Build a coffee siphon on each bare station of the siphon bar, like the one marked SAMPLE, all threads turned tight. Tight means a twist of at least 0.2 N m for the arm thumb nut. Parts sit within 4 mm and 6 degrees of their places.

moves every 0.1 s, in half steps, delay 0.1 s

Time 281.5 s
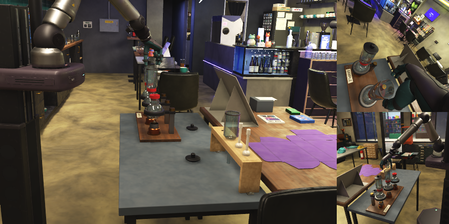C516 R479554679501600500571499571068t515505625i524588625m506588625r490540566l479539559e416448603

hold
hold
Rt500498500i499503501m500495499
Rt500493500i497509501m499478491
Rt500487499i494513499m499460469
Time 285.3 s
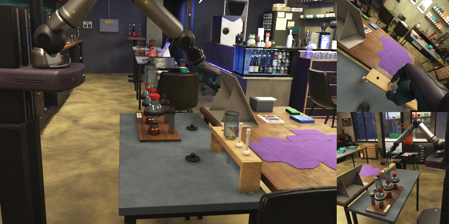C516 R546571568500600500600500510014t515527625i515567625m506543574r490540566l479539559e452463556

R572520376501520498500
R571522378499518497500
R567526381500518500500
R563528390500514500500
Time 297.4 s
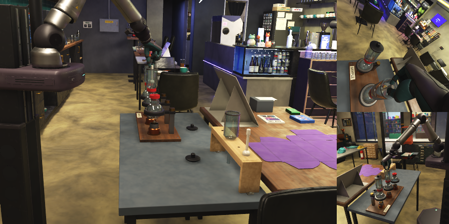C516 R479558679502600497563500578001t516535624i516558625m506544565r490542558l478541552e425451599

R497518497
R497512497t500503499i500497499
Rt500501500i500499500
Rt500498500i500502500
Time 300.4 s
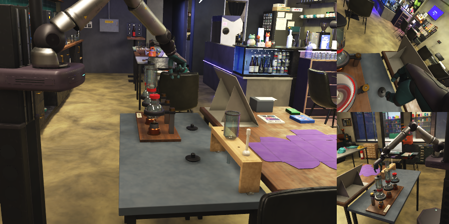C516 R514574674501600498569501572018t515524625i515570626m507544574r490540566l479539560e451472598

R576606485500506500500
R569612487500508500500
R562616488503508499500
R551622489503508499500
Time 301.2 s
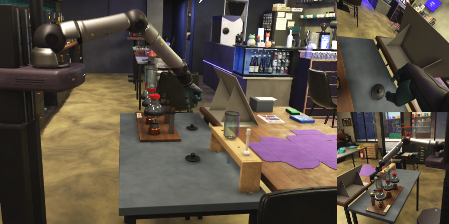C516 R535613671500600499574501567017t515524625i515570626m507544574r490540566l479539560e465509602

R503576497
R499546497
R496524498
R496510498500500500500
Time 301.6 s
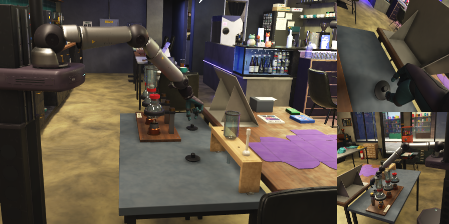C516 R536625671500600500575500566017t515524625i515570626m507544574r490540566l479539560e465519604

hold
hold
hold
hold
R499518497
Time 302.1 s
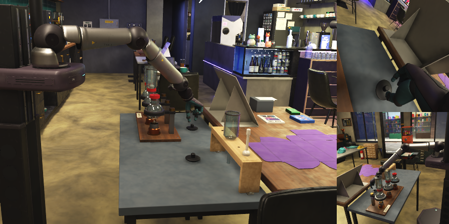C516 R536626671500600499575500566017t515524625i515570626m507544574r490540566l479539560e465519604

R499536497502500501500
R498548499
R499540497
R498524499
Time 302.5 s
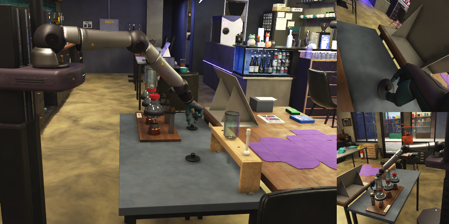C516 R536632671500600500575500566017t515524625i515570626m507544574r490540566l479539560e465526603

hold
hold
Rt500501500i500498500
Rt500506499i501494499m500500499r500500499l500500499
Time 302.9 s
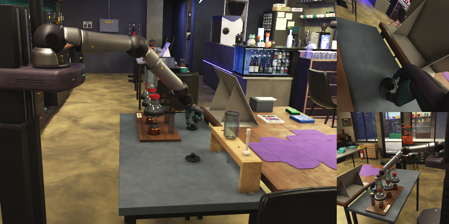C516 R536634671500600500575500566017t515524625i515569626m507544574r490540566l479539560e465528604

Rt500503500i500496500m499500500r500501500l500501500
Rt500506499i500494499m500500499r500500499l500500499
Rt500503500i500497500m500500501r500500501l500500501
Rt499503500i500496500
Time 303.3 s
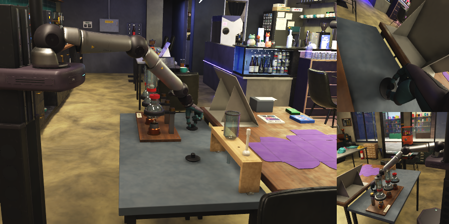C516 R536635671500600500575500566008t516530624i516563625m506544574r490540566l479539559e465528604

Rt499502500i500497500
Rt499503500i500496500
Rt500502499i500497499m500500499r500500499l500500499
Rt502510497i502490497m500500497r500500497l500500498
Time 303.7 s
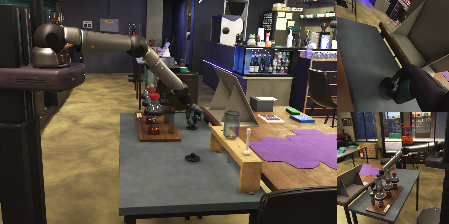C516 R536634671500600500575500566006t515531624i515561626m506544575r490540567l479539560e465528604

Rt502517495i503484494l501500497
Rt502519494i503482493m500500497r500500497
Rt502519494m500500497r500500497l501501497
Ri503482493m500500497r500500497
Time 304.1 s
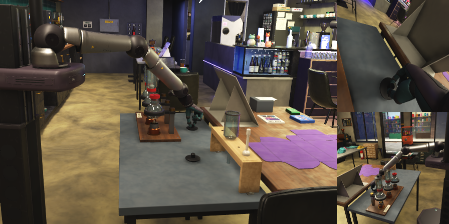C516 R536635671500600500575500566004t515533624i516560625m507544571r490540563l479539556e465528604

Rm500500497r500500497l500500498
Rm500500497r500500497l500500498
hold
Rm500500497r500501497l500501498
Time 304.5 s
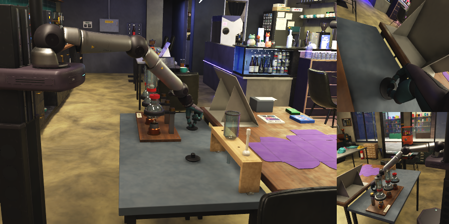C516 R536635671500600500575500566004t515533624i516560625m507544567r490540559l479540553e465528604

hold
Rm500500497l500501498
Rr499501499
R498498499
Rm500501499r500501499l500501499
hold
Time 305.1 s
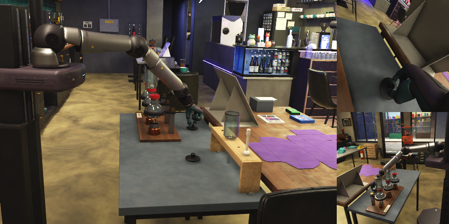C516 R536635671500600500575500566004t515533624i516560625m507544564r490541557l478541551e465528604

hold
R498484499r500502499
R498468499
R498438499
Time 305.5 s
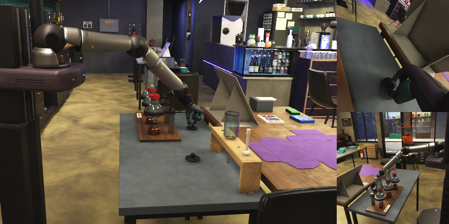C516 R536633671500600500575500566004t515533624i516560625m507545563r490543555l478542551e465527604

R496414498
R496388498500498500500
R497372497
R499360497
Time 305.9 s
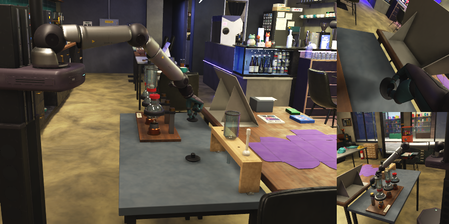C516 R536617671500600500575500567004t515533624i516560625m507545563r490543555l478542551e465512602

R498356499500498500500
R494354499e488402473
R487356499500496500500e484406471
R477358498e476404470
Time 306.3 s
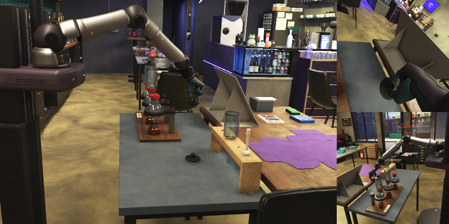C516 R535594671500600500574500567004t515533624i516560625m507545563r490543555l478542551e463494598

R464362502t503518493e466404478
R447368505499498502500e455402483
R431376509499498502500
R413388510499496502500
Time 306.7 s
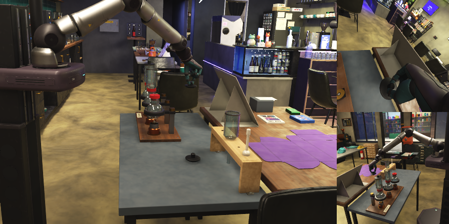C516 R528572672500600500573500568004t516533624i516560625m507545563r490543555l478542551e456477595

R399400512
R385414513500496500500
R378426514
R371436515
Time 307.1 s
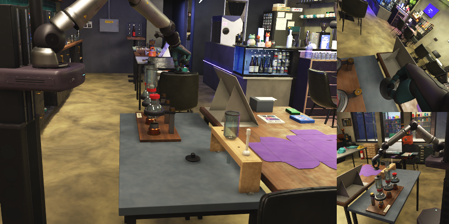C516 R511557675500600500572500570004t516533623i516560625m507545563r490543555l478542551e443461594

R369444515499498502500
R371452515
R378460514
R401478511500498500500
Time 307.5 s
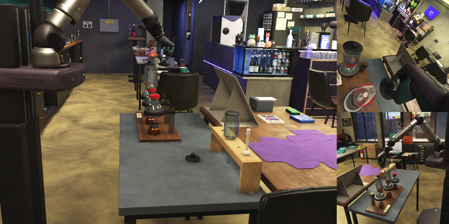C516 R490548678500600500571500570004t516533623i516560625m507545563r490543555l478542551e428450595

R427494507
R455504502
R476504500
hold
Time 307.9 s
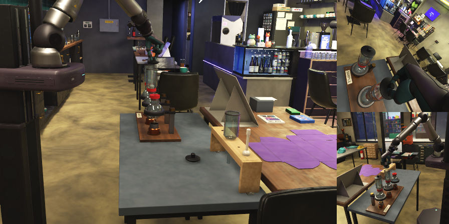C516 R480548679500600500571500571004t516533623i516560625m507545563r490543555l478542551e422447595

hold
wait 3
R495510498
R493522497
R493530497
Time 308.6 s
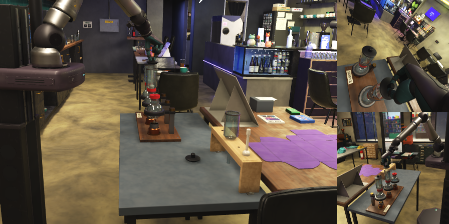C516 R480549679500600500570500571004t516533623i516560625m507545563r490543555l478542551e422447596

R497528497
R499524497
R497518497
R497516497
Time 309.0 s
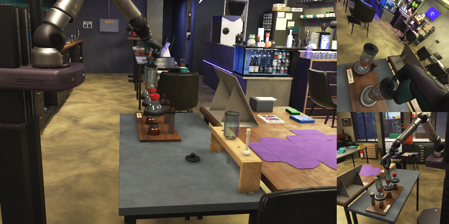C516 R479554679500600500570500571004t516533623i516560625m507545563r490543555l478542551e422449598

R497512497t503514496i502486495
Rt501505499i501495499
Rt500499500i500501500
Rt500497500i500503500
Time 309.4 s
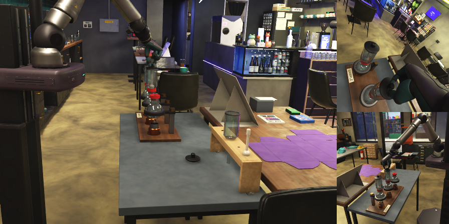C516 R479556679500600500570500571006t516532624i517561625m507545563r490543555l478542551e422449599

Rt500496500i500504500
hold
Ri500503500
hold
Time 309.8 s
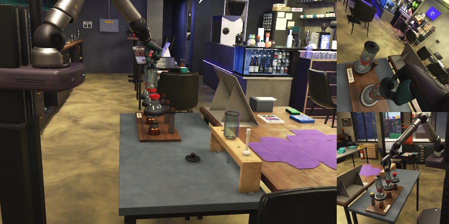C516 R479556679500600500570500571012t516528624i517565625m507545563r490543555l478542551e422449599

Ri499502500
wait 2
R498486499
R498472499
R498454499i500501500m500499502r500499502l500499501
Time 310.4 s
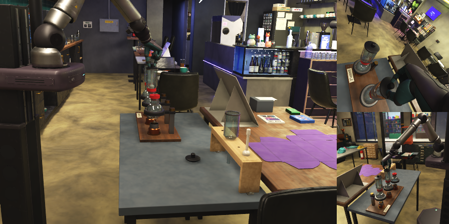C516 R479555679500600500570500571013t516528624i516566625m507545563r490543555l478542551e422449599

R497444497t500499500m500499506r500499504l500499503
R497456497t499499500r500498507l501498506
Rm500500506r500499504l501499504
R498490499t499499500i499500500m499500505
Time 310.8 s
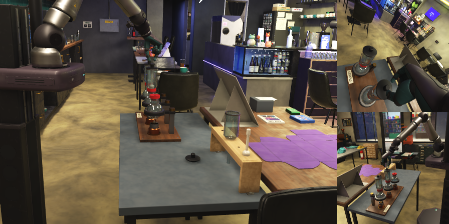C516 R479547679500600500571500571013t515527624i516567625m507544569r490541562l479540556e421447595

Rm500499504r500500502l500500502
Rm500500502
Rm500500502
Rt500498501i500502501
Rt500491502i500511502m499501510
Rt500478502i504524502m498513534r500499501l500500501
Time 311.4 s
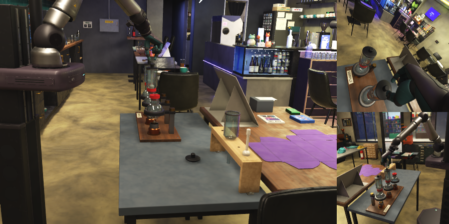C516 R479547679500600500570500571016t515525625i515569626m506543574r490541563l478540558e421447595

Rt500470500i507531499m499542548
Rt500471497i505524497m500554538r500500502
Ri505514497m502546516r500500502
Rm502526502l501499501
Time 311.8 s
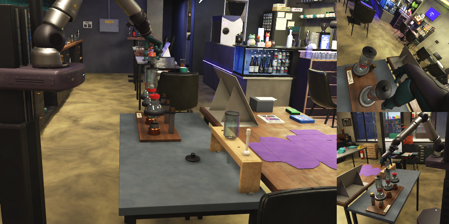C516 R479547679500600500570500571088t515492624i521602626m505589626r490541565l478540558e421447595

Rm501511499
hold
R502500490t500511501i501488500m500489499
R511502479500502500500i500488501
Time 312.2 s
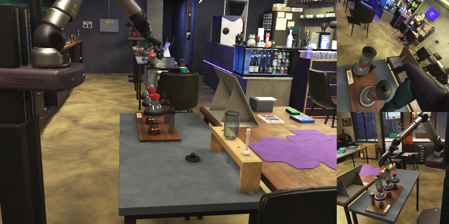C516 R479547679500600500570500571096t515488623i523604625m507605626r490541566l479539559e421447595

R524506460500504500500t500513501i500489500m500489500
R539510441500508500500t500505500m500495500
R552514420500510500500t500503500i500499500m500498500
R563518401500514500500t500509500i500496500m500495500r500500498l500500499
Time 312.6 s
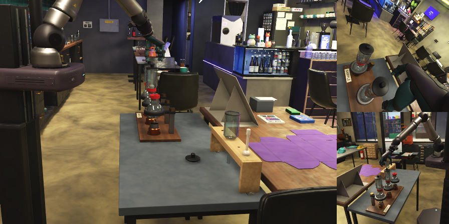C516 R484549672500600500572500569075t515502624i524591626m506592625r490541566l479539559e423446592

R572520392500516500500t500504500i500499500m500498500r499500500l499500500
R574522386500518500500t500499500l500500501
R576522387500518500500i500502500m500501500r500500501l500500501
R573522388500520500500
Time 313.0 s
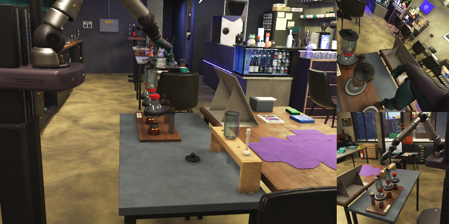C516 R496552655499600500578500562070t515505624i524589626m506590625r490540566l478539560e428446584

R573522388501522498500
R573522388501522498500
R574522386500522500500
R576520387500522500500
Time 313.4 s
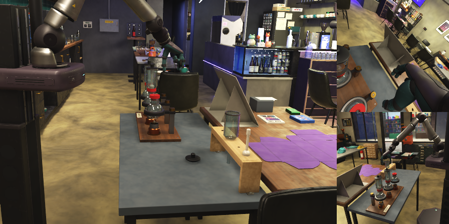C516 R508556637500600500585500552072t515503624i524590626m506590625r490540566l478539560e433448578

R576520387500524500500
R576522387500524500500
R574522386498524499500
R574522386498522499500
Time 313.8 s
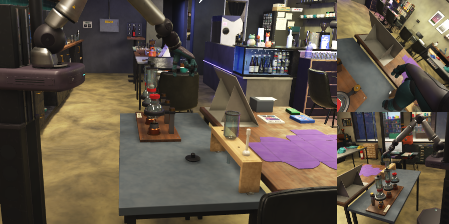C516 R521560618499600501591500540072t515503624i524590626m506590625r490540566l478539560e439451572

R574520386499522497500
R574520386501522498500
R574522386501522498500
R573522388500522500500
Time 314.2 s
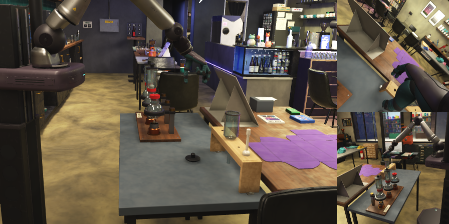C516 R534564600500600500596500528072t515503624i524590626m506590625r490540566l478539560e445456565

R575522389500522500500
R575522389500520500500
R575524389500518500500
R573526388499518497500e542558444
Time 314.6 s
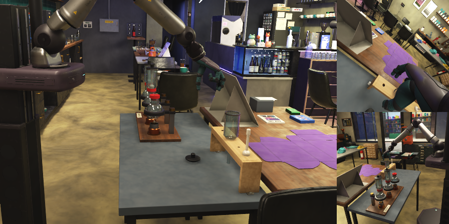C516 R547568581499600500599501517072t515503624i524590626m506590625r490540566l478539560e452463557

R572528390499516497500e541562446
R569532393499516497500
R560534408500512500500
R544536430
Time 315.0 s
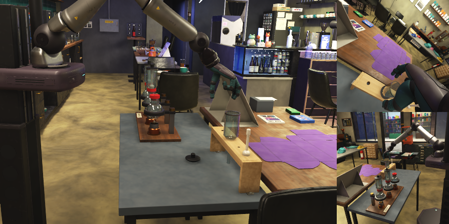C516 R559573563500600500600500507072t515503624i524590626m506590625r490540566l478539560e459474549

R528530456
R513518475
R505508489
hold
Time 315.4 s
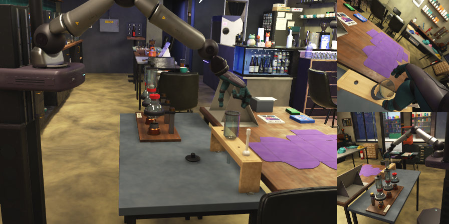C516 R564578556499600500600501505072t515503624i524590626m506590625r490540566l478539560e462480545

hold
hold
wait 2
R498514499
R498530499501500498500
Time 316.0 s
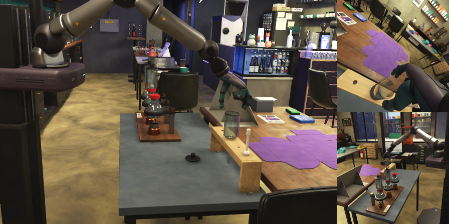C516 R565578556500600500600500505072t515503624i524590626m506590625r490540566l478539560e462480545

R498546499
R498548499
R498540499
R498530499
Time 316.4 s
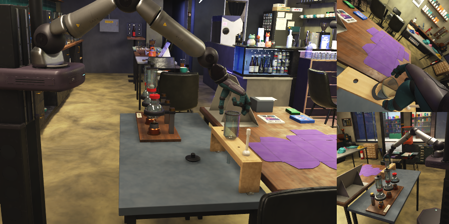C516 R565586556500600500600500505072t515503624i524590626m506590625r490540566l478539560e464484545

R498516499
hold
hold
Ri500501500
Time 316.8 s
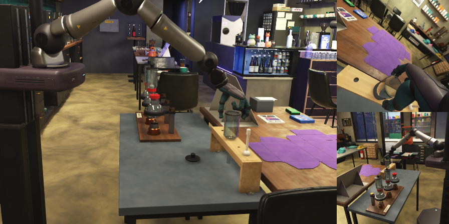C516 R565588556500600500600500505072t515503624i524591626m506590625r490540566l478539560e465486545

Rt500506500i500498500m500497500r500500499l501500499
Rt500502500m500498500r500499500l501500500
Rt500507500i500497500m500496500r500500499l500500499
Rt500501500i500498500m500499500r500500501l500500501
Rt500504500m500498500r500500499l500500499
Rt500504500i500496500m500495500r500500501l500500501
hold
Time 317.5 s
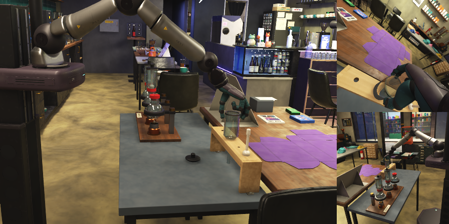C516 R565588556500600500600500505062t515510624i523587626m506586625r490540566l479539559e465486545

Ri500496500m500495500
Rt500499500i500501500m500499500
Rt500508499i500497499m500496499r500500498l500500499
Rt501518498i500493500m500493499r500500497l501500497
Rt501524496i499489499m500489497r500500497
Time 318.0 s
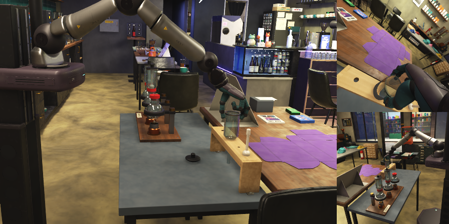C516 R565588556500600500600500505054t515513624i523582625m506582625r490540566l478539559e465486545

Rt501518498i499493500m500490498r500500497l501501497
Rt501515498i499492499r500500497l501500497
Rt500511499i500494500m500492499r500500497l500500498
Rt500508499i500496500m500494499r500500497l500500498
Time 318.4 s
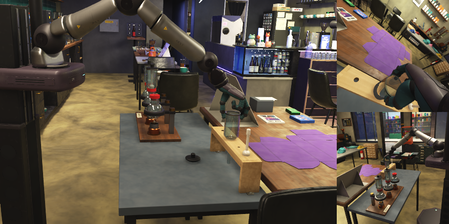C516 R565588556500600500600500505053t515514624i524581625m506581625r491540561l479539555e465486545

Rt500506500i500498500m500495500r500500497l500500498
Rt500505500i500499500m500496500r500501498l500501498
R498492499t500504500m500497500r499502500l500501500
R498480499
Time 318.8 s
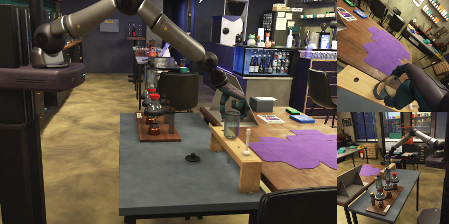C516 R565588556500600500600500505054t515512625i524582626m506581626r490541559l479540553e465485545

R498458499t500506499m500496499l500500501
R498432499t500508499i499498500m500495499
R497406501
R498384499r500500499l500500499
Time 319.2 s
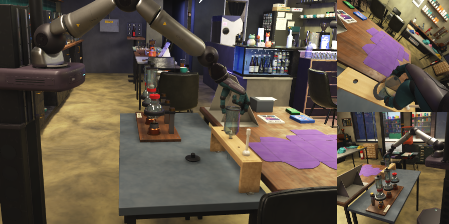C516 R565579556500600500600500505054t515513624i523582626m506581626r490542560l478540554e462480545

R496370500t500506500m500496499
R496364498
R482374516500496500500l501500500
R457398542500488500500
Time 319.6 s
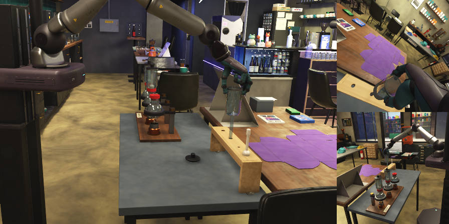C516 R564558556501600500600499506054t515513625i523582626m506581625r490542559l478540553e456470545

R431424568500482500500t501508499m500495499
R413446584500478500500
R406456590500476500500r500501499l500501499
R404464593500474500500t500507499
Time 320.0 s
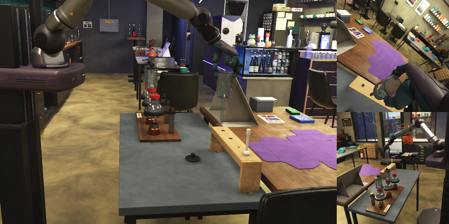C516 R552548568501600500599499517054t516513624i523582626m506581625r490542558l478541553e445458548

R404468593499470502500
R404470593501470503500t499506500
R404472593502468501500m500496500r500500501l501499501
R404472593502468501500
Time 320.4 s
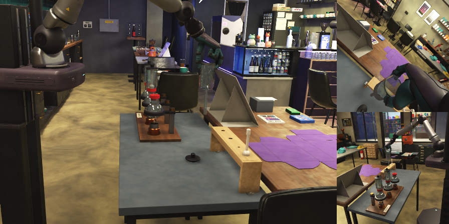C516 R537543584501600500594499533054t515512624i523582626m506581625r490542558l478541553e436450549

R402472594500468500500m500496499r500499501
R403472593500468500500m500495499
R403472593500468500500
R404472593502468501500t500508499e461480498
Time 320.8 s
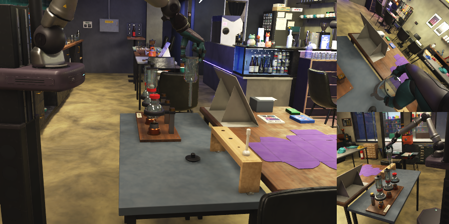C516 R521538600501600500587499550054t515513625i523582626m506581626r490541559l479540553e427445550

R404472595501468503500
R404474593501470503500r500501499
R403474593500472500500t500507499
R402476594500474500500t500506500
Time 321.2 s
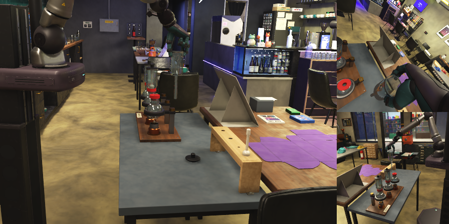C516 R505534616500600500577500564054t515513624i523582626m506581626r490542559l479540553e421441552

R404480593500476500500m500496499
R409486589502478501500t500505500i500499500r500499501
R421494577502484501500t500506499
R438504556t500508499i500498499
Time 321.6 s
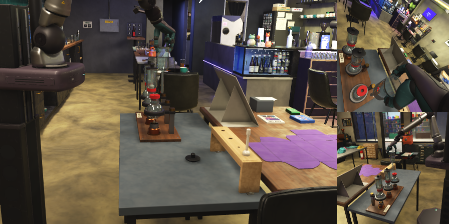C516 R491532631500600501568499574054t515512624i523582626m506581625r490541559l479540553e416439556

R458508536m500495499r500501499
R477508518
R488504508i500498500l500501499
Rt500506500
